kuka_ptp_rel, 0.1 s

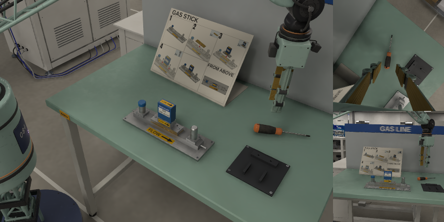R joints 9 58 61 0 62 11, 1025 -151 1035, 0 0 -100, -33 -94 0, 59. Torso joints 221. Camera 499 -928 1692, 14 76 -63, 98 -18 0

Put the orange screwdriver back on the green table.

END
